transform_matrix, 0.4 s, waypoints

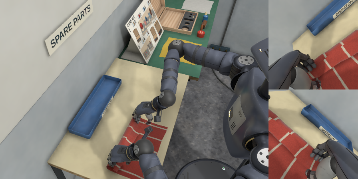R 490 -79 46, -2 0 -100, 99 -16 -2, 34, tips 15 22 124, 21 72 126, 4 70 125, -13 71 122, -28 72 109. L 556 140 51, -2 0 -100, -96 27 2, 33, tips 15 -22 124, 21 -71 126, 4 -70 125, -13 -71 122, -28 -72 109. Base. Camera 437 611 1015, 10 -68 -73, -99 -14 0
right matrix: 0.165 0.986 -0.018 0.490 0.986 -0.165 0.001 -0.079 -0.002 -0.018 -1.000 0.046; gripper: 0.034; thumb: 0.015 0.022 0.124; index: 0.021 0.072 0.126; middle: 0.004 0.070 0.125; ring: -0.013 0.071 0.122; little: -0.028 0.072 0.109
left matrix: -0.267 -0.964 -0.015 0.556 -0.964 0.267 0.003 0.140 0.001 0.016 -1.000 0.051; gripper: 0.033; thumb: 0.015 -0.022 0.124; index: 0.021 -0.071 0.126; middle: 0.004 -0.070 0.125; ring: -0.013 -0.071 0.122; little: -0.028 -0.072 0.109
base: 0.000 0.000 0.000

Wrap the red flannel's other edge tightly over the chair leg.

right matrix: 0.165 0.986 -0.009 0.452 0.986 -0.165 0.003 -0.070 0.001 -0.009 -1.000 0.050; middle: 0.004 0.071 0.125; ring: -0.013 0.072 0.121; little: -0.028 0.074 0.109
left matrix: -0.267 -0.964 -0.006 0.511 -0.964 0.267 0.005 0.151 -0.003 0.007 -1.000 0.052; gripper: 0.034; index: 0.021 -0.072 0.125; middle: 0.004 -0.071 0.125; ring: -0.012 -0.072 0.122; little: -0.027 -0.074 0.109
